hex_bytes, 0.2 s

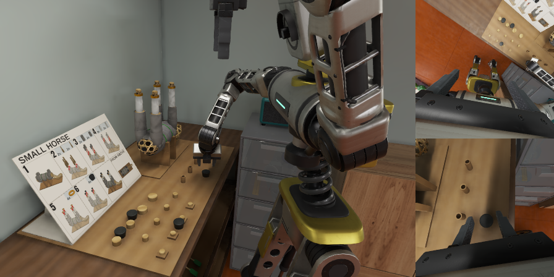R 14 585 1082, 0 84 54, 100 0 0, 50. L 29 66 620, 0 100 0, -5 0 100, 110. Base. Camera 648, 1 40 92, 100 -3 0

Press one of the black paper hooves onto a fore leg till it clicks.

7FD7FC8028008008008CC800800800800800800000800800800
